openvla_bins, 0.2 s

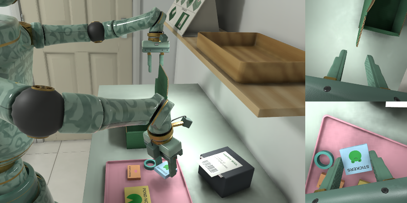R 39 197 775, 13 83 55, 65 35 -67, 49. L 12 -139 1115, -1 97 25, -99 3 -14, 36. Base. Camera 1366, 3 -90 -43

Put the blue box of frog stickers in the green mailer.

119 106 142 128 142 134 109 128 128 128 128 128 128 83 128 128 128
